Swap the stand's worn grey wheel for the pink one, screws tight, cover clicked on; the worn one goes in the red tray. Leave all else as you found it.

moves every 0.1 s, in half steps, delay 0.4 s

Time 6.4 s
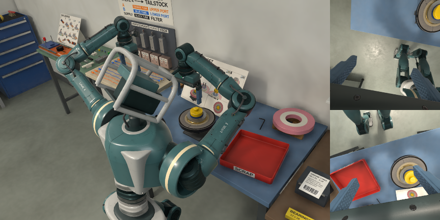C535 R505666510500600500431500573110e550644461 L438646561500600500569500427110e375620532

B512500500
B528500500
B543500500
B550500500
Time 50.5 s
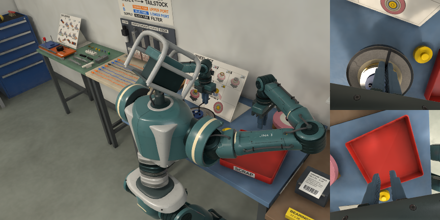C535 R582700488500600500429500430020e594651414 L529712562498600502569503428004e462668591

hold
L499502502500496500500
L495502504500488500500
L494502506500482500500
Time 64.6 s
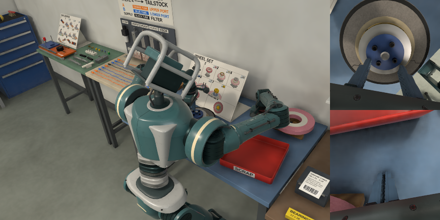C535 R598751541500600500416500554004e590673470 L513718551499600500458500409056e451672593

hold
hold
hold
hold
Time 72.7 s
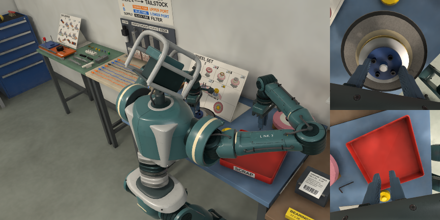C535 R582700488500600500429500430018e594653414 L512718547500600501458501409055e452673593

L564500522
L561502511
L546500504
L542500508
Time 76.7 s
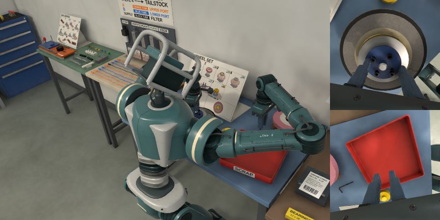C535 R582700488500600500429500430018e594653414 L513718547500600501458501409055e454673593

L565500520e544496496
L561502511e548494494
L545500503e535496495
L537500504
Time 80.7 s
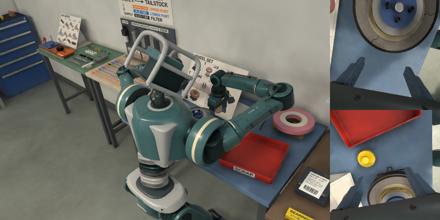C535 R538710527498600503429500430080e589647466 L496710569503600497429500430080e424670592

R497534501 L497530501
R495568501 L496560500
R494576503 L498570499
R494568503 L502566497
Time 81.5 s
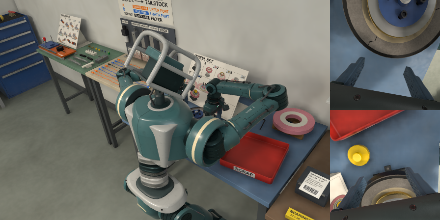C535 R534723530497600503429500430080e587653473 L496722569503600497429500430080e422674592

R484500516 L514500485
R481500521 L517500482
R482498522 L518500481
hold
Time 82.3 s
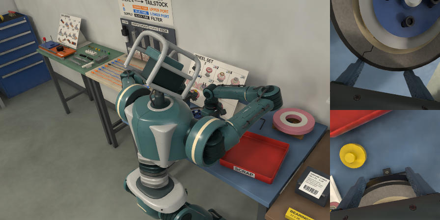C535 R532731531499600500430499429080e584657479 L498729567500600500429500429080e426678592

R478472522 L520474477
R477472523 L520476477
R479476524
R480478523 L522482478
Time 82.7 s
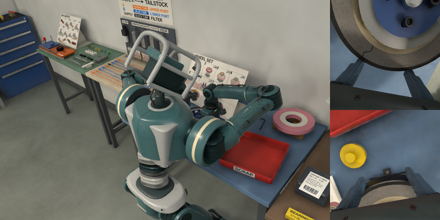C535 R532731531500600499430499429081e583657479 L498729567499600500429499429081e427678592

R480476523
hold
R477478523 L521484480
L521484480
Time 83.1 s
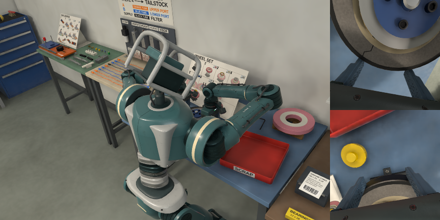C535 R532729531500600499430499429081e583656479 L498727567498600500429499429082e427678592

R478478522 L519482479
hold
R478478522 L519484479
hold
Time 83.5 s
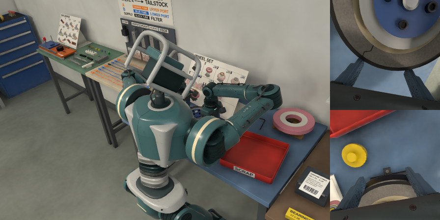C535 R532729531500600499430499429081e583655479 L498727567498600500429499429082e427678592

hold
hold
R478462522 L519466479
R478442522 L520446477
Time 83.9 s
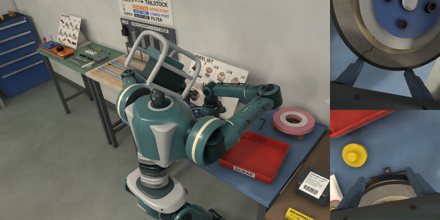C535 R532728531500600499430499429081e583655479 L498726567499600500429499429082e427677592

R478428522 L522432478e511472504
R479422520 L522428478
R484418516 L528422472
R492420505 L537424461
R515440486511500509500 L557446443494498490500
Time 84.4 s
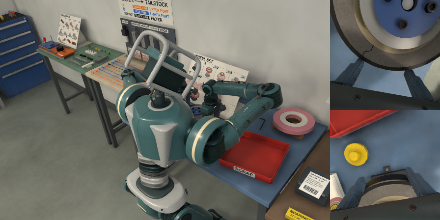C535 R532723531500600499430499429081e583651478 L498720567498600500429499429082e428674593

R534468469e534494432 L574472425
R543482463509500508500e532498426 L584488417493498489500e599490498
R544484461509498508500e532506422 L584488417493496489500
R541484462e530510418 L584486417
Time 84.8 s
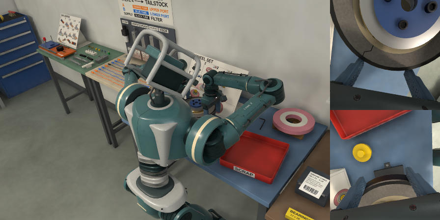C535 R535709529501600499430500429081e586646471 L500707564498600500430499429082e436669594

R542486460509498508500e526514418 L584488417494496490500
R542484460509498508500e519512416 L586490418
R542484460509498508500e513512415 L586488418493496489500
R542486460e508516416 L584488417
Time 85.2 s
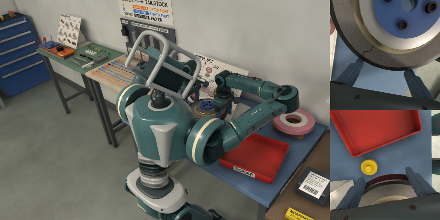C535 R548709518500600499431500428081e592647458 L512707553498600500431499428082e451668593

R542486460509496508500e503518416 L584488417493494489500
R542486460e498518417 L586488418
R542486460509496508500e493518417 L586486418494494487500
R542486460e489518421 L586486418
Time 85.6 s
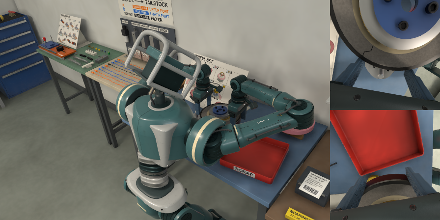C535 R562709505500600499432499427081e596650439 L526708539498600500432499427082e471667588

R541488459511496509500e484520425 L586486418493494489500
R540490461511494509500e481518430 L584490417493492489500
R537494461 L583494419
R528510468509496508500 L575510428493494489500
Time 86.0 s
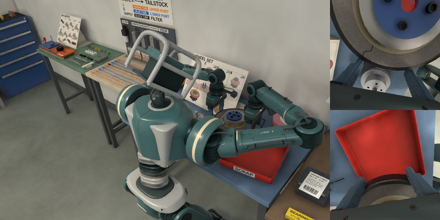C535 R579710491500600499434499425082e595656416 L542708523498600500434499425082e492665575

R517530480 L563530437493492489500
R500546496509496508500 L545548455
R487554511509496508500 L532554470
R475556518 L522556478
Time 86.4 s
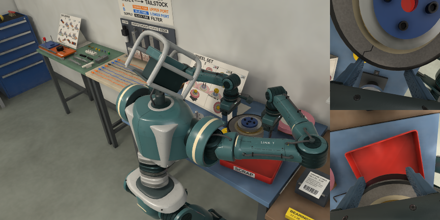C535 R592711479500600500435500424082e592660404 L554710512498600501435499424082e502665564

R474548520 L519548479
R473524519 L519522479
L519496479
hold
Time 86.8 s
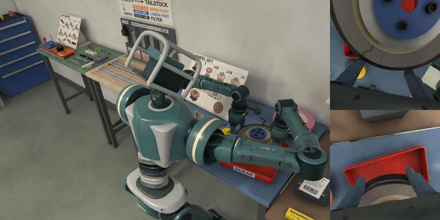C535 R598724473500600499436500423082e590665399 L560722505498600501436500424082e506671558

hold
hold
R469510526 L515508486492496490500e500502500
R464536530509500508500 L512534491492498490500
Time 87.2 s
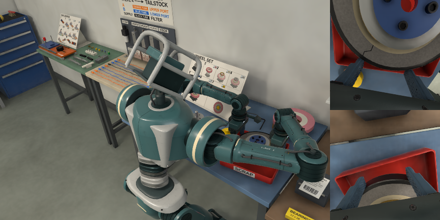C535 R598733473501600499436500423082e590667399 L560732505499600501436500423082e506676558

R466548526 L513546489
R472544523 L517542482
R473528521 L518524481
R473510521e505498508 L519508479
R473502521 L518502481
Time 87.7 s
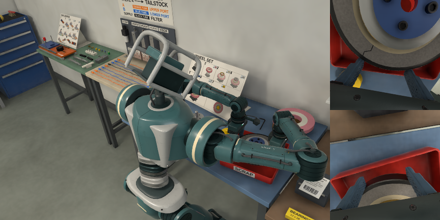C535 R597738474501600499435500424082e591668401 L560737506499600501435500424082e505678559

R473506521 L517506480
L517508480
hold
hold
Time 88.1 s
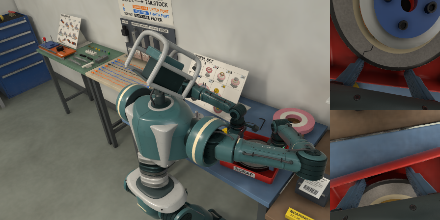C535 R597747475501600500435500424081e592669403 L560746507500600501435500424082e505683558

R482506515 L511506486
R488506509 L502504492
R495498501 L497498498
R499486497 L491486504
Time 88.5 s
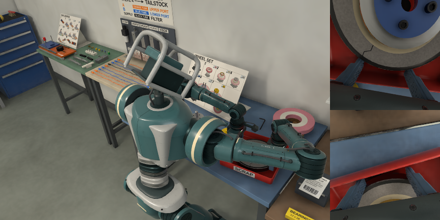C535 R597747475501600500435500424081e592669403 L559746507500600500435500424082e504683558

R500460496 L490458506
R504432498 L495432504
R504418505504498500500 L498418508500498500500e501452510
R506414517505496499500 L497410517501496498500
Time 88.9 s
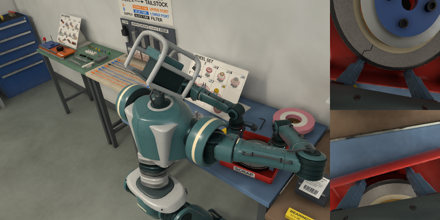C535 R597747475499600502436501423080e591669402 L559746507502600498436500423080e503684560

R516426547514490492500 L491416539502490497500
R529444577524484486500e513484526 L488430560503484495500
R529458585528482484500e512482530 L487444565503482495500
R524466573524484486500 L487456557503486495500
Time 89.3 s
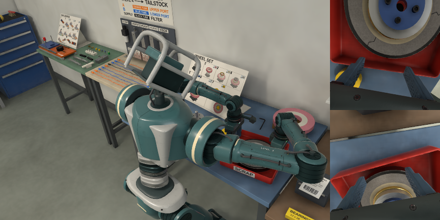C535 R598734475498600504436502423080e590667398 L558733508503600497437500423080e502677563

R515480541514492492500 L492474533502492497500
R506494513
hold
hold
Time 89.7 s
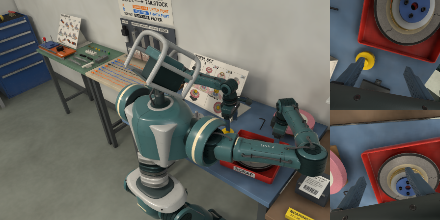C535 R603720491506597522447522418080e592663405 L555716521508600500446504416080e494667573

hold
hold
hold
R498500499
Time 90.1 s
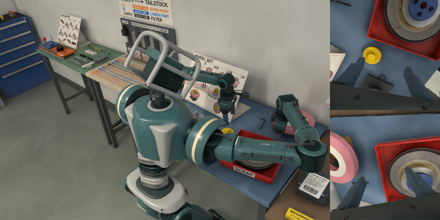C535 R605719494508596526449526418080e592663405 L555714524509600501448505415080e493667573

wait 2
R500500500
hold
B501498497
B502492491
B504484482
B505477473
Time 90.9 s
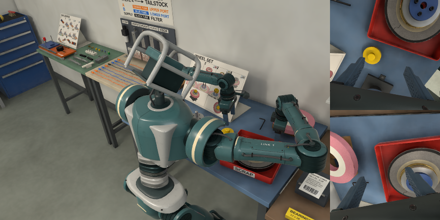C535 R605719494508596526449526418080e592663405 L555714524509600501448505415080e493667573

L501500498 B506472467
B506470465
B506470466
B506474469
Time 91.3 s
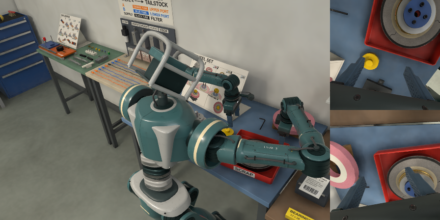C535 R610719486509596525446526420080e594663400 L561714518509600501445505417080e499667571

B505480476
B503487484
hold
hold
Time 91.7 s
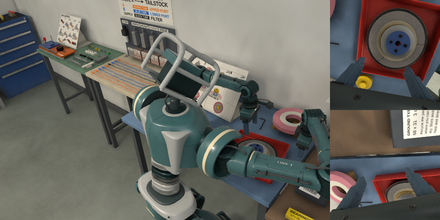C535 R622719464511596525438526426080e597663380 L577714500509600500436505423080e521667560

hold
hold
hold
hold
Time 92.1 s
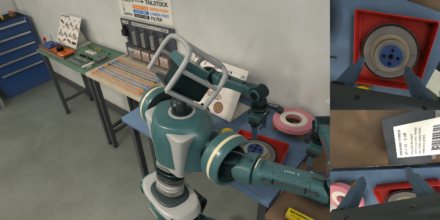C535 R626719455512596524435526429080e597663370 L582714493509600500433505426080e531667554

hold
R523512532511494493460 L519500530501494498500
R548522562520488486460 L538502559501486498500
R555528576523484485460 L546502572501484498500
R557528576525484484460 L546502572501484496500
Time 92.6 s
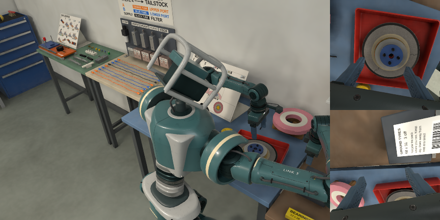C535 R626719456512596524435526429080e597663370 L582714494509600499433505426080e531667554

R557526576528484482460 L546500572501484496500
R557524578528484482460e519518541 L546500572501484496500
R557526578526484482460e519522547 L546502572503482497500
R557526576526484482467e518530549 L546502572503482497500
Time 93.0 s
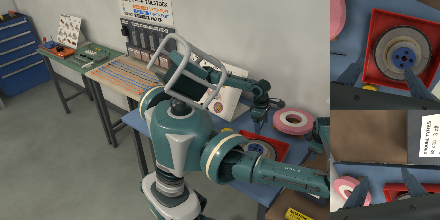C535 R634723467517592536443539428060e601665375 L589714504510600501440506420080e529667556

R555524576525486484500e515536552 L544502571501486496500
R552522574523488485500e513540558 L542504571501488496500
R544520571515490488500e512536566 L537512567501490498500
R539518569509494493500e510530572 L531518560501494498500
